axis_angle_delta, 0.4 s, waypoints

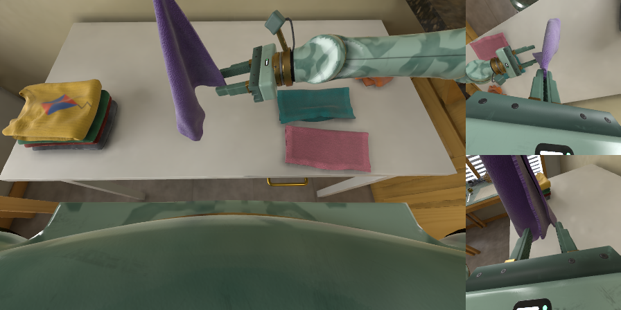R 450 22 976, 12 92 -38, 99 -13 -1, 44. L 447 91 1178, 0 -13 -99, 58 81 -11, 4. Base. Head 0 69. Camera 144 0 1292, 36 0 -93, 0 -100 0

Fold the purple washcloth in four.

right position: 0.0 0.0 0.0; gripper: 0.4
left position: 0.0 0.0 0.0; gripper: 0.5
base: 0.0 0.0 0.0
